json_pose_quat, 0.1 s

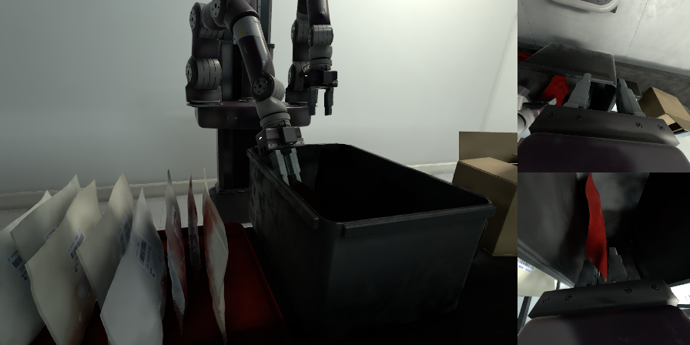R 549 -50 183, 50 11 -86, -20 98 0, 22. L 286 152 309, 19 0 -98, -1 100 0, 47. Camera 1060 -272 394, -91 27 -32, 27 96 3
{"right": {"position": [0.549, -0.050, 0.183], "rotation": [0.263, -0.098, 0.959, 0.029], "gripper": 0.022}, "left": {"position": [0.286, 0.152, 0.309], "rotation": [0.098, -0.005, 0.995, 0.000], "gripper": 0.047}}

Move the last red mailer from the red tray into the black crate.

{"right": {"position": [0.545, -0.050, 0.206], "rotation": [0.264, -0.098, 0.959, 0.029]}}
